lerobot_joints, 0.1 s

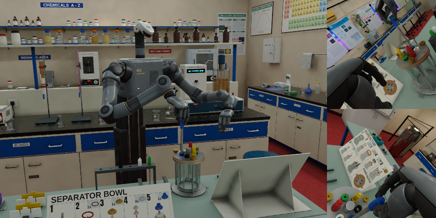R joints 28 31 -31 119 20 -91 42, 567 -115 378, 1 0 -100, 99 11 1, 3, tips 16 33 123, 25 61 125, 6 45 63, -14 43 57. L joints 16 42 -15 100 83 -57 -44, 590 185 281, 17 -30 -94, -47 81 -35, 19, tips 16 -22 123, 26 -71 125, 6 -44 74, -13 -41 66. Torso joints 830. Base. Camera 1610 -1080 730, -76 62 -20, 63 77 -2
{"right_j1.pos": 27.7, "right_j2.pos": 31.3, "right_j3.pos": -31.0, "right_j4.pos": 119.0, "right_j5.pos": 20.4, "right_j6.pos": -91.3, "right_j7.pos": 41.9, "right_grip.pos": 3, "right_thumb_x.pos": 16.2, "right_thumb_y.pos": 32.9, "right_thumb_z.pos": 123.4, "right_index_x.pos": 24.7, "right_index_y.pos": 60.6, "right_index_z.pos": 124.8, "right_middle_x.pos": 5.6, "right_middle_y.pos": 44.7, "right_middle_z.pos": 63.3, "right_ring_x.pos": -13.6, "right_ring_y.pos": 42.9, "right_ring_z.pos": 56.6, "left_j1.pos": 16.0, "left_j2.pos": 41.9, "left_j3.pos": -14.6, "left_j4.pos": 100.1, "left_j5.pos": 82.8, "left_j6.pos": -57.4, "left_j7.pos": -44.5, "left_grip.pos": 20, "left_thumb_x.pos": 16.4, "left_thumb_y.pos": -21.8, "left_thumb_z.pos": 123.4, "left_index_x.pos": 25.7, "left_index_y.pos": -70.7, "left_index_z.pos": 125.0, "left_middle_x.pos": 5.6, "left_middle_y.pos": -43.5, "left_middle_z.pos": 74.5, "left_ring_x.pos": -13.1, "left_ring_y.pos": -40.5, "left_ring_z.pos": 66.5, "t1.pos": 829.7, "forward.pos": 0.0, "left.pos": 0.0, "turn_left.pos": 0.0}

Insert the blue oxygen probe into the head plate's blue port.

{"right_j1.pos": 24.4, "right_j2.pos": 31.5, "right_j3.pos": -33.0, "right_j4.pos": 118.6, "right_j5.pos": 17.0, "right_j6.pos": -87.3, "right_j7.pos": 42.7, "right_grip.pos": 0, "right_thumb_x.pos": 22.6, "right_thumb_y.pos": 54.1, "right_thumb_z.pos": 116.3, "right_index_x.pos": 22.7, "right_index_y.pos": 38.6, "right_index_z.pos": 115.8, "right_middle_x.pos": 5.6, "right_middle_y.pos": 44.8, "right_middle_z.pos": 63.3, "right_ring_x.pos": -13.4, "right_ring_y.pos": 42.5, "right_ring_z.pos": 56.6, "left_j1.pos": 16.2, "left_j2.pos": 41.9, "left_j3.pos": -14.7, "left_j4.pos": 99.9, "left_j5.pos": 82.8, "left_j6.pos": -57.5, "left_j7.pos": -44.5, "left_grip.pos": 20, "left_thumb_x.pos": 16.5, "left_thumb_y.pos": -21.7, "left_thumb_z.pos": 123.4, "left_index_x.pos": 25.6, "left_index_y.pos": -70.8, "left_index_z.pos": 125.0, "left_middle_x.pos": 5.6, "left_middle_y.pos": -43.7, "left_middle_z.pos": 73.7, "left_ring_x.pos": -13.3, "left_ring_y.pos": -40.7, "left_ring_z.pos": 66.4, "t1.pos": 829.4, "forward.pos": -0.1, "left.pos": 0.0, "turn_left.pos": 0.0}
